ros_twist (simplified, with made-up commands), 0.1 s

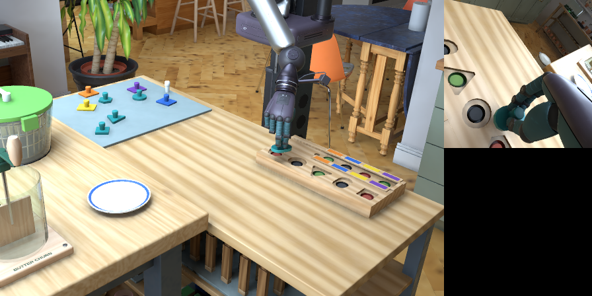R 507 456 95, 6 3 -100, 86 50 7, 9, tips 16 33 124, 24 56 126, 7 58 125, -10 43 56, -22 42 51. Base. Camera 1579 1261 751, -64 -62 -46, -71 70 4

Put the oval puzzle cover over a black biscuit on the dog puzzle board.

twist: {linear: {x: -0.035, y: 0.242, z: 0.003}, angular: {x: 0.01, y: -0.02, z: 0.34}}
gripper: {position: 0.000}
thumb: {thumb_x: 0.000, thumb_y: 0.000, thumb_z: 0.000}
index: {index_x: 0.000, index_y: 0.000, index_z: 0.000}
middle: {middle_x: 0.000, middle_y: 0.000, middle_z: 0.000}
ring: {ring_x: 0.000, ring_y: 0.000, ring_z: 0.000}
little: {little_x: 0.000, little_y: 0.000, little_z: 0.000}
cmd_vel: {linear: {x: 0.000, y: 0.000}, angular: {z: 0.00}}
